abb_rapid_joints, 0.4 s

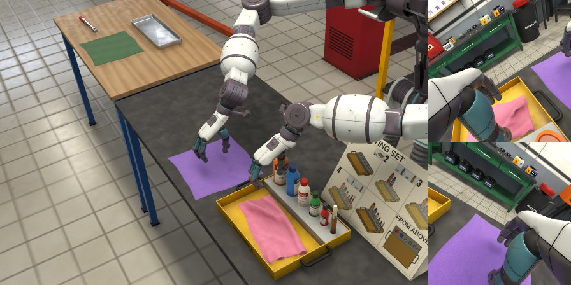R joints 92 44 -102 88 49 -54 70, 811 -241 81, -2 1 -100, 99 -14 -2, 66, tips 21 15 153, 30 101 155, 6 101 155. L joints 92 34 -94 94 53 -62 65, 780 53 157, -4 -3 -100, -99 10 4, 66, tips 21 -15 153, 30 -101 155, 6 -101 154. Torso joints 556. Base. Camera 1509 1013 1288, -38 -68 -63, -83 55 -9
T_ROB_R: MoveAbsJ [91.6,44.0,-102.3,87.7,49.4,-54.1,70.0], vmax, fine, tool0;
T_ROB_R: g_MoveTo 66.1;
T_ROB_R: Set_thumb [21.2,14.7,153.5];
T_ROB_R: Set_index [30.0,101.2,154.8];
T_ROB_R: Set_middle [5.8,101.2,155.0];
T_ROB_L: MoveAbsJ [92.3,34.3,-94.5,93.5,52.6,-62.1,64.8], vmax, fine, tool0;
T_ROB_L: g_MoveTo 66.3;
T_ROB_L: Set_thumb [21.0,-14.7,153.4];
T_ROB_L: Set_index [29.6,-101.2,154.6];
T_ROB_L: Set_middle [5.6,-101.5,154.4];
Set_torso [555.5];
Set_base [0.0,0.0,0.0];

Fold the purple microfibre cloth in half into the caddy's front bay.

T_ROB_R: MoveAbsJ [90.9,49.1,-102.8,88.1,49.0,-50.3,67.7], vmax, fine, tool0;
T_ROB_R: g_MoveTo 66.3;
T_ROB_R: Set_thumb [21.3,14.9,153.5];
T_ROB_R: Set_index [30.0,101.4,154.8];
T_ROB_R: Set_middle [5.8,101.0,154.9];
T_ROB_L: MoveAbsJ [89.9,23.3,-95.4,84.2,49.4,-60.3,66.2], vmax, fine, tool0;
T_ROB_L: g_MoveTo 66.4;
T_ROB_L: Set_thumb [21.1,-14.4,153.4];
T_ROB_L: Set_index [29.5,-101.4,154.7];
T_ROB_L: Set_middle [5.7,-101.6,154.3];
